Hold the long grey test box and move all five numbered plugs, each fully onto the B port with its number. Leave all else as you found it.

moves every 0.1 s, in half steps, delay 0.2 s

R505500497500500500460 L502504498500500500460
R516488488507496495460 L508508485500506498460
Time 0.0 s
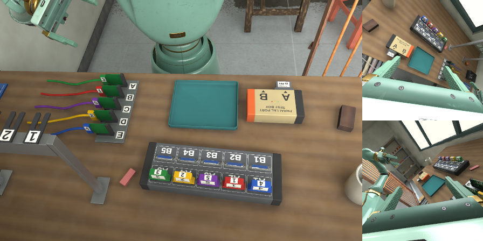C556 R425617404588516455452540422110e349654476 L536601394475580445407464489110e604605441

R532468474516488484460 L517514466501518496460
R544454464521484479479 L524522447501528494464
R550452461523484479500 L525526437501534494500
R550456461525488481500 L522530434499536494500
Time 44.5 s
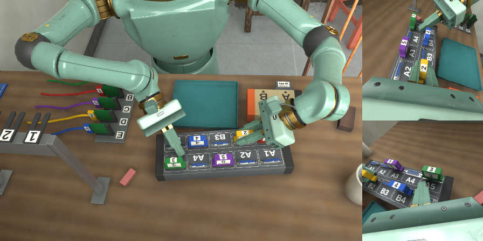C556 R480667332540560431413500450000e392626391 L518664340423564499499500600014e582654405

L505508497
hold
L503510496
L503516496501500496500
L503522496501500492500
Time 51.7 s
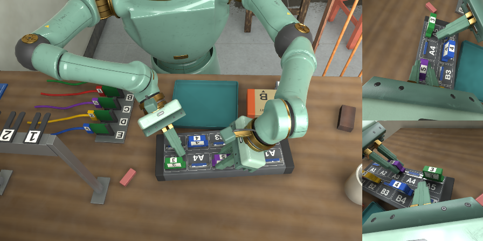C556 R481667332542555428414500450000e391627391 L505667326443582499498500600014e558640393

L503446496
L503458496
hold
hold
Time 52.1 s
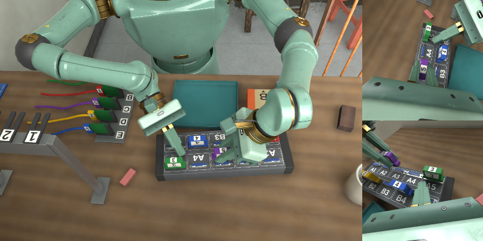C556 R481667332542555428414500450000e391627391 L505658327443582499498500600014e557634393

L501508492
hold
hold
L503510490
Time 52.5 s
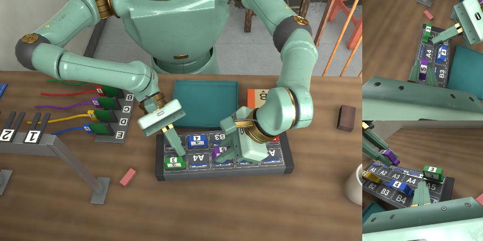C556 R481667332542555428414500450000e391627391 L505658327443582499498500600014e557634393

hold
L501510490
L501508490
hold
hold
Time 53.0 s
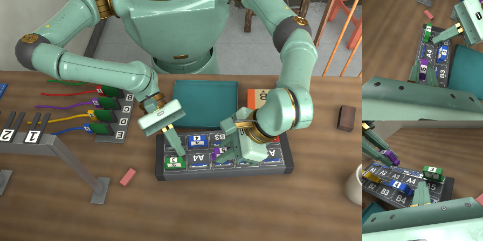C556 R481667332542555428414500450000e391627391 L505659326443582499498500600014e556634393

R500528498 L497484495
R498508498 L486464500
R488494496506500503500 L462466511
R475484492500500500500 L440484524
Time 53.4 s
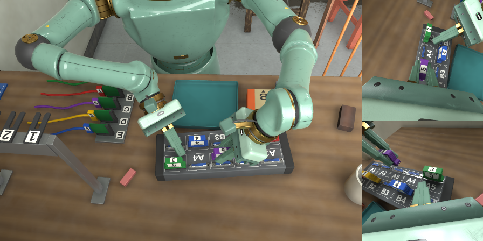C556 R481667332542556428413500450000e391627391 L505657326442582499498500600014e556633393

R449482491494500497500 L424496534e486518496
R431496488491500495500 L416502536
R439516487493500495500e429522532 L416508536
R465526491497500495500e459518520 L425512532
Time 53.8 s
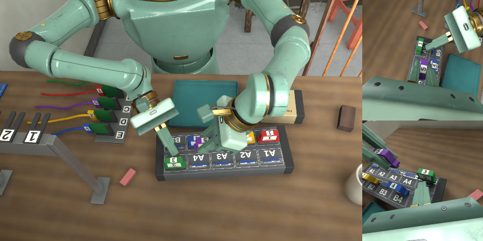C556 R475663331541556428413500450000e386625393 L493652331443582499498500600014e554633392

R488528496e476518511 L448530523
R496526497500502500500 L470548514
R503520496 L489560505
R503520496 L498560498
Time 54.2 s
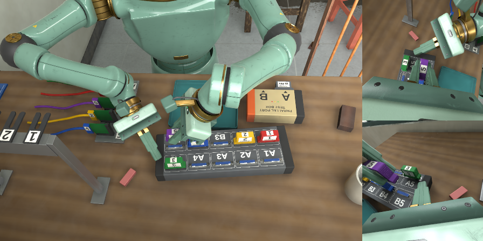C556 R466666330543551426413501450000e378629397 L477654338443582499498500600014e550637391

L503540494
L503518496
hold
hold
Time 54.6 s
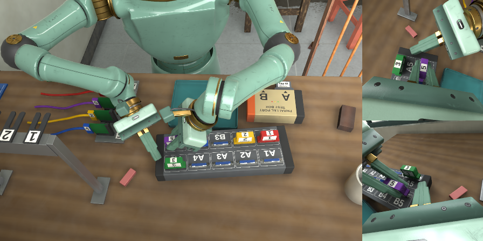C556 R466666330543550425413500450000e377630397 L476664339443582499498500600014e551644391

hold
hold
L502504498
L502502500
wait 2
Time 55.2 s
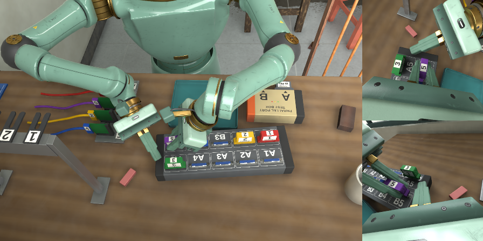C556 R466666330543550425413500450000e377630397 L476664339443582499498500600014e552644391

hold
L501502496501500510500
L501502496501500518500
L503502496501500522500
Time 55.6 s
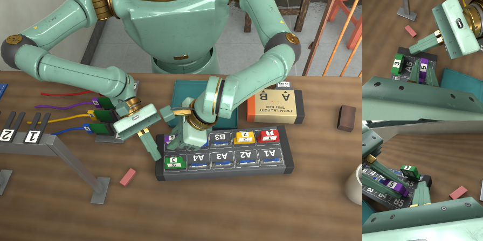C556 R466666330543550425413500450000e377630397 L475664339441581499498500600014e553645391

L501502496501500520500
L501502496500502514500
hold
hold
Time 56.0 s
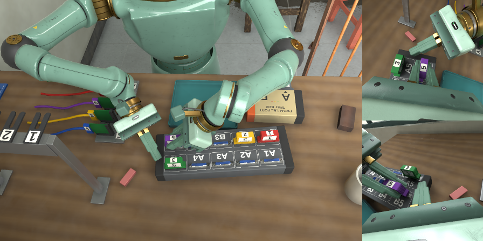C556 R466666330543550425413500450000e377630397 L475664339431573499499500600014e555650392

L503506496
hold
L501508496500498498500
L501512496
L499512496
L499510496
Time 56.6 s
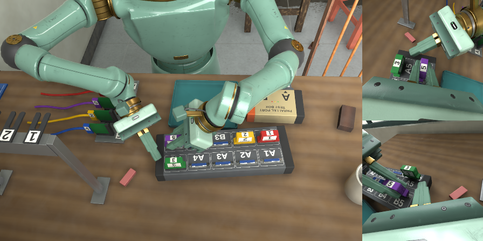C556 R466666330543550425413500450000e377630397 L475664339431572499499500600014e556651393

L503506496
L507506497
hold
L503508496
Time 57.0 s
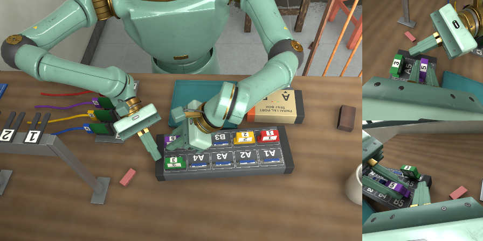C556 R466666330543550425413500450000e377630397 L475665339431572499498500600014e556652393

L503516494
L503522494
R501520496 L503532494
L501542494
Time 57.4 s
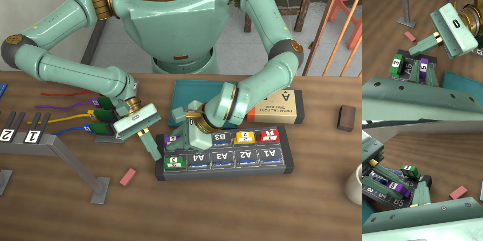C556 R466666330543550425413500450000e378630397 L475665339430572498498501600014e556652393

L501542494
hold
hold
R503520494 L503522494
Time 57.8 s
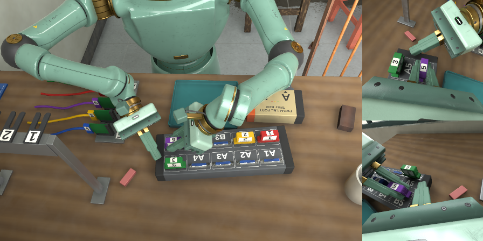C556 R466666330543550425413500450000e377630397 L475667339430571498498501600014e556654393

L503512496
L503506496
L503500496
hold
R500520498
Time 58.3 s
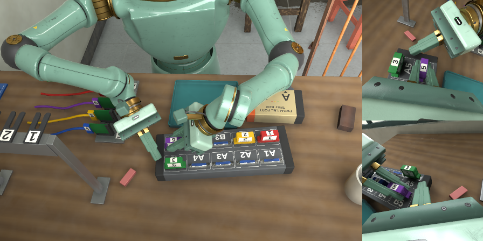C556 R466666330543550425413500450000e377630397 L475667339430571499498500600014e556653393

hold
hold
L503502496500500498520
L503504496
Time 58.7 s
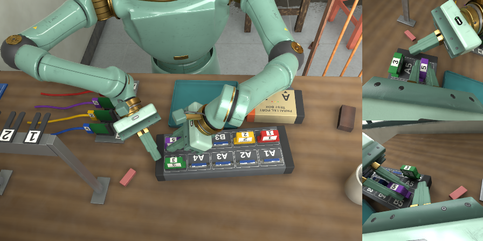C556 R466666330543550425413500450000e377630397 L475667339431572499498500600014e556653393

hold
R503516496504498503500
R502502498506494503500 L503502496
R502486500506488503500 L503494496
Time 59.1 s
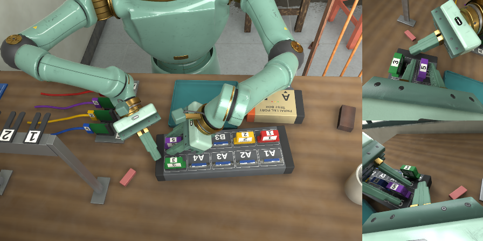C556 R466666330543550425413500450000e377630397 L475666339431573499498500600034e556652393

R504484503505478505500 L503472496
R503490505503470505500 L503452494
R505500505503468505500e477486519 L502458470501500494500
R504502503506468503500 L502476446502500486500
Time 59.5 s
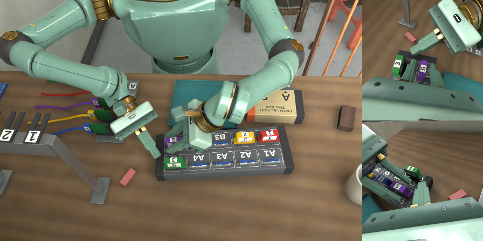C556 R466664331552554434422499438000e375627399 L475660339431573499498500600034e555648392

R504502503506470503500 L501494437500500484500
R501502504504472503500 L501502439500500484500
R503504505503472505500 L504506456499498490500
R503502505504470503500 L503506478
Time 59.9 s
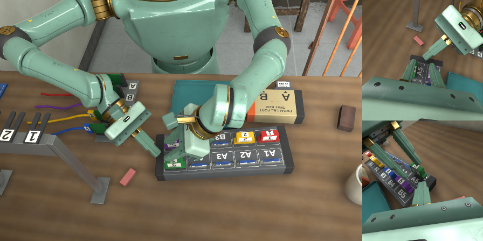C556 R466664332562557446435500424000e374625400 L475656329438578500499499600034e544637390

R505502505504476503500e489514505 L505508491498500498500
R504502503502486500500
R502502500500496500500 L500502498
hold
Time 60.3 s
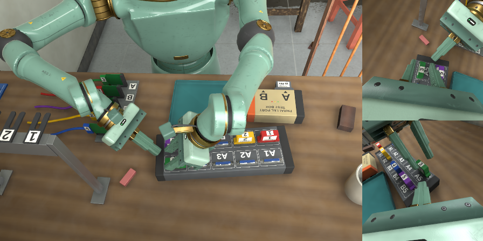C556 R466663333570559460450500413000e374627400 L476657325440580499499500600034e533631391

hold
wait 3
R504502501 L502502500
hold
hold
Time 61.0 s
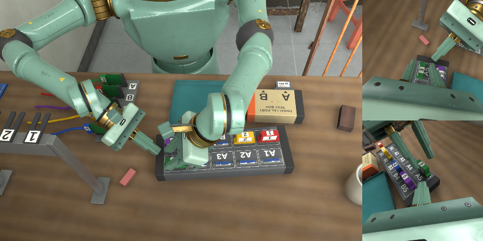C556 R466663333570559460450500413000e374627400 L476657325441580499498500600034e533631391

hold
R502516498498500500500 L502518498
R502526498498500498500 L502534500500500502500
R503532496 L502542498
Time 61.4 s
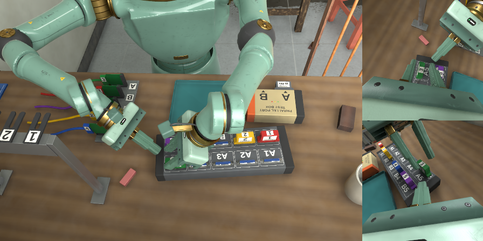C556 R466663333570559460450500413000e374627400 L476656325441580499498500600034e534631391

R503530496 L503540496500500502494
R502532498500500500500 L500532498
R502540498 L503526496502500500493
R500542498 L503520492
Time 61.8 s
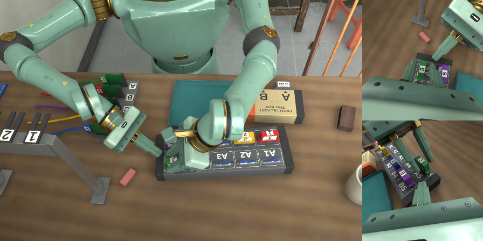C556 R466667333571557459450499413000e373630400 L476663326440580499498500600028e538637390

hold
hold
L501506494
L501506494500500500479
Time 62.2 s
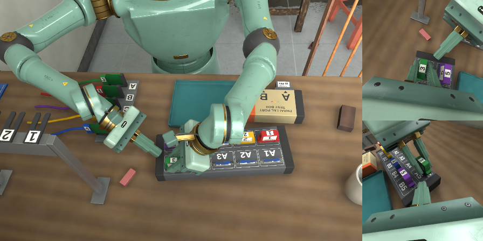C556 R466667333572554457450498413000e372631400 L476667326440580499498500600021e538639390

hold
hold
hold
hold
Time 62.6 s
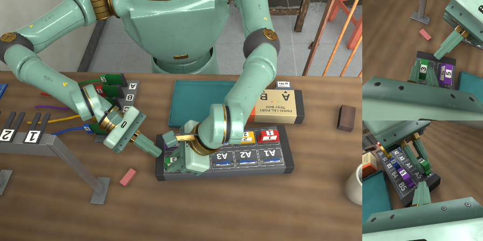C556 R466667333573554457450498413000e372631400 L476667326440580498498501600014e538639390

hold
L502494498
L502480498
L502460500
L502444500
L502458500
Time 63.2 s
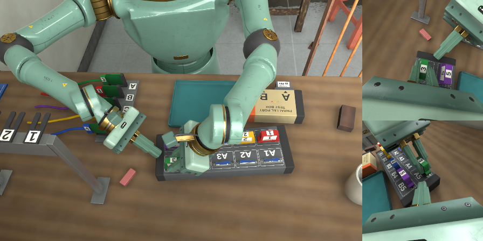C556 R466667333573554457450498413000e372631400 L476664326440580499498500600014e538637390

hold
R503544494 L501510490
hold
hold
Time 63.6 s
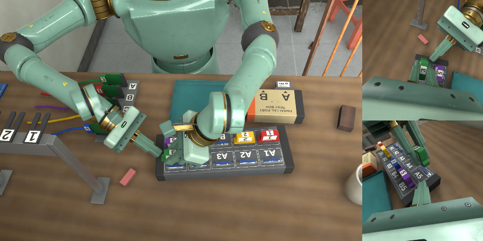C556 R466667333573554457450498413000e372631400 L476658326440580499498500600014e536634391

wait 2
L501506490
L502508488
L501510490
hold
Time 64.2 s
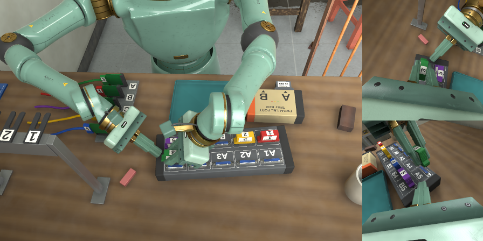C556 R466667333573554457450498413000e372631400 L476658326440580499499500600014e535633391

hold
hold
R500532498 L507482495
R500522500 L516462500
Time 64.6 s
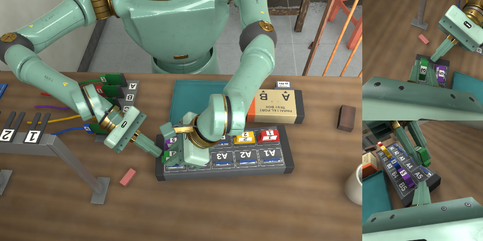C556 R466667333573554457450498413000e372631400 L476659326440580499498500600014e535633391

R502520500 L540468514501500494500
L565486526501500490500
L582502534502500488500e588512507
L587508539502500486500e585514510
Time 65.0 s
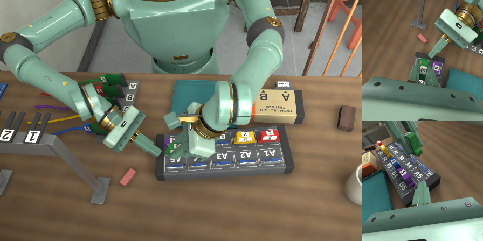C556 R466667334572556458450499413000e372630400 L483652329443582498498501600014e545631391

L590510537502500486500
L582516534504502486500
L561534523503502490500
L536550513503500494500
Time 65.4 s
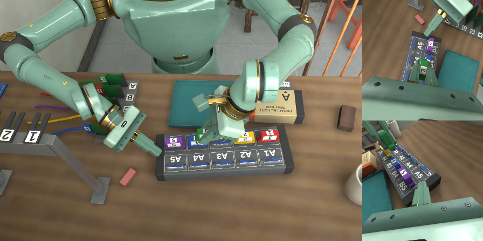C556 R466667334572556458450499413000e372630400 L499652337450587498498501600014e559633394

L518562505
L508560499
L503540496
hold
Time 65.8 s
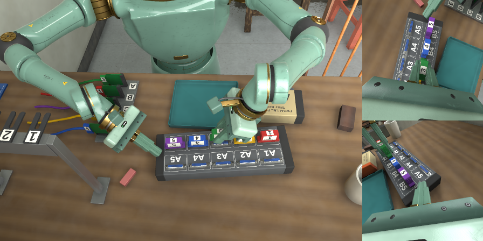C556 R466667334572556458450499413000e372630400 L505663340453588499498500600014e569640397

hold
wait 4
L502504498
hold
hold
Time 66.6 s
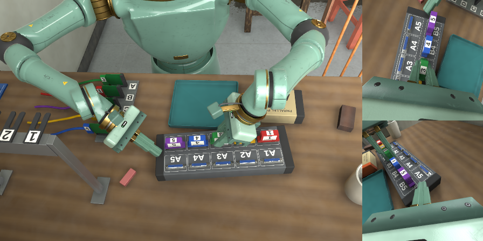C556 R466667334572556458450499413000e372630400 L505664340453588499498500600014e569641397

hold
L501508494500502502500
L503508494499502504500
L501510494
L501508496
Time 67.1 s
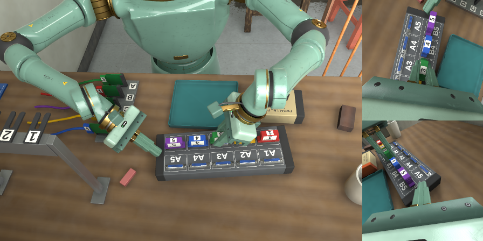C556 R466667334572556458450499413000e372630400 L505665340453588499499500600014e570641397

L503508496
L505508497
hold
L501510496
